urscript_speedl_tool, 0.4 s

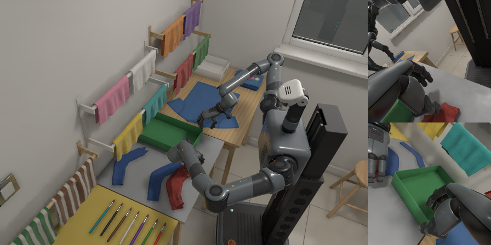R 212 1214 1264, 0 100 0, -100 0 6, 40, tips 17 19 123, 26 75 124, 6 75 124, -15 75 121. L 148 1303 1048, 13 99 11, -75 17 -64, 50, tips 17 -14 124, 27 -80 125, 6 -80 125, -16 -80 121. Base. Camera 1346, 5 68 73, 100 -7 0

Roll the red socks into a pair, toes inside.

speedl(in_tool([0.000, 0.000, 0.000, 0.00, 0.00, 0.00]), a=5) # right
rq_move(149) # right
set_thumb([0.000, 0.000, 0.000]) # right
set_index([0.000, 0.000, 0.000]) # right
set_middle([0.000, 0.000, 0.000]) # right
set_ring([0.000, 0.000, 0.000]) # right
speedl(in_tool([-0.003, 0.035, -0.032, -0.36, 0.00, 0.00]), a=5) # left
rq_move(162) # left
set_thumb([0.003, -0.032, -0.005]) # left
set_index([-0.003, 0.022, -0.003]) # left
set_middle([0.000, 0.011, -0.002]) # left
set_ring([0.001, 0.007, 0.000]) # left
set_base([0.000, 0.000, 0.000])
